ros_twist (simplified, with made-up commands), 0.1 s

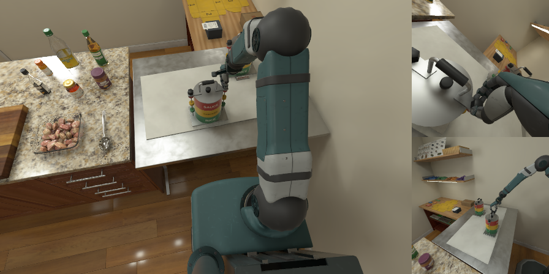R 653 27 231, -14 -3 -99, 99 6 -14, 15, tips 15 32 124, 24 59 124, 6 64 124. Base. Head -4 62. Camera 3 169 934, 47 -3 -88, -7 -100 0

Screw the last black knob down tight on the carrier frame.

twist: {linear: {x: 0.000, y: 0.000, z: 0.000}, angular: {x: 0.35, y: 0.02, z: -0.77}}
gripper: {position: 0.001}
thumb: {thumb_x: -0.003, thumb_y: -0.030, thumb_z: 0.020}
index: {index_x: -0.001, index_y: 0.013, index_z: 0.011}
middle: {middle_x: 0.001, middle_y: 0.012, middle_z: 0.010}
cmd_vel: {linear: {x: 0.000, y: 0.000}, angular: {z: 0.00}}
head: {pan: 0.00, tilt: 0.00}
